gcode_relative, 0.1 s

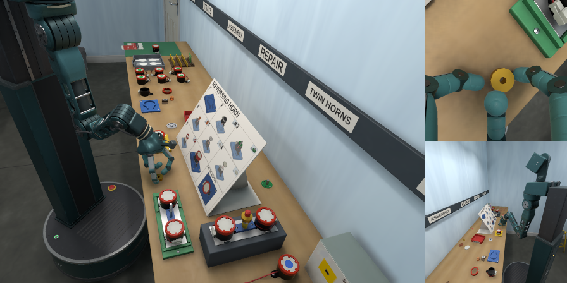R 456 -34 6, 33 -23 -91, -49 -87 4, 37, tips 0 -25 141, 30 17 153, 18 -11 99. Base. Camera 886 -568 685, -31 73 -60, 89 45 8

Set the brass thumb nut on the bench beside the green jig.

G91 G1 X-0.3 Y-0.2 Z0.6 A0.0 B0.0 C0.0 S43.4
M100 (thumb) 0.0 -2.4 0.4
